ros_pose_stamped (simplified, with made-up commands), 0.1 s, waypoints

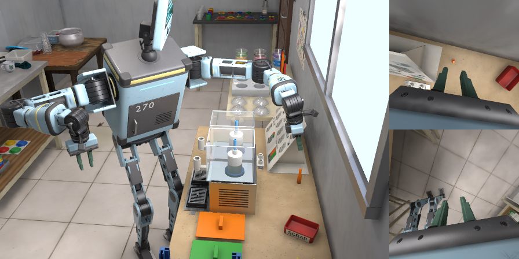R 300 -404 241, 0 0 -100, 0 -100 0, 29. L 622 440 204, 15 20 -97, 79 -62 -1, 30. Base. Camera 1612 -660 1109, -75 44 -50, 52 86 -3
right_pose: {position: {x: 0.3005, y: -0.4040, z: 0.2406}, orientation: {x: 1.000, y: -0.002, z: -0.002, w: 0.000}}
right_gripper: {position: 0.0291}
left_pose: {position: {x: 0.6215, y: 0.4399, z: 0.2045}, orientation: {x: -0.893, y: -0.434, z: -0.109, w: 0.056}}
left_gripper: {position: 0.0298}
base: {forward: 0.0000, left: 0.0000, turn_left: 0.000}

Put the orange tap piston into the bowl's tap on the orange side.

right_pose: {position: {x: 0.3003, y: -0.4041, z: 0.2411}, orientation: {x: 1.000, y: -0.002, z: -0.001, w: 0.000}}
left_pose: {position: {x: 0.6283, y: 0.4428, z: 0.1581}, orientation: {x: -0.894, y: -0.434, z: -0.100, w: 0.048}}
base: {forward: 0.0001, left: -0.0001, turn_left: 0.000}
